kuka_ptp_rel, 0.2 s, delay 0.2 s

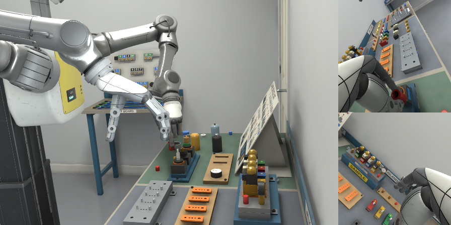R joints 65 125 -73 126 -86 40 -156, 422 -449 306, 0 0 -100, 100 0 0, 104, tips 9 -10 133, 25 112 135, 7 113 135, -11 113 131. L joints 94 51 -123 130 22 -17 61, 452 25 123, 0 -1 -100, -17 98 -1, 7, tips 16 -34 134, 17 -68 135, 7 -48 68, -11 -45 61. Torso joints 811. Base. Camera 570 -1200 535, -9 97 -24, 99 8 -8

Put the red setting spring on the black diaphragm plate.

R: PTP_REL {A1 0.00, A2 0.03, A3 -0.04, A4 -0.01, A5 0.04, A6 -0.05, A7 -0.07}
L: PTP_REL {A1 -0.89, A2 0.25, A3 -0.62, A4 -1.77, A5 -0.08, A6 1.61, A7 -1.19}
L: GRIP(0.0)
